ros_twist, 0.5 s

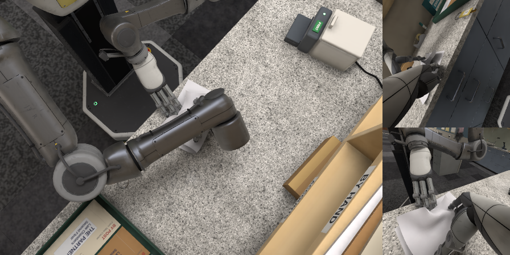R 470 -47 25, -18 -33 -92, -61 78 -16, 74, tips 9 -9 133, 17 114 133, 7 47 80, -11 43 72. L 300 -30 -3, 3 30 -95, -92 39 10, 40, tips 30 -105 101, 29 -155 104, 4 -166 110, -19 -156 106. Camera 623 -233 953, -15 17 -97, 75 66 -1

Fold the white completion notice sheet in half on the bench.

right_twist: {linear: {x: -0.019, y: -0.008, z: 0.014}, angular: {x: -0.22, y: -0.08, z: -0.35}}
right_gripper: {position: 0.074}
right_thumb: {thumb_x: 0.000, thumb_y: 0.000, thumb_z: 0.000}
right_index: {index_x: 0.000, index_y: 0.000, index_z: 0.000}
right_middle: {middle_x: 0.000, middle_y: 0.000, middle_z: 0.000}
right_ring: {ring_x: 0.000, ring_y: 0.000, ring_z: 0.000}
left_twist: {linear: {x: 0.000, y: 0.000, z: 0.000}, angular: {x: 0.00, y: 0.00, z: 0.00}}
left_gripper: {position: 0.039}
left_thumb: {thumb_x: 0.000, thumb_y: 0.000, thumb_z: 0.000}
left_index: {index_x: 0.000, index_y: 0.000, index_z: 0.000}
left_middle: {middle_x: 0.000, middle_y: 0.000, middle_z: 0.000}
left_ring: {ring_x: 0.002, ring_y: -0.001, ring_z: -0.001}
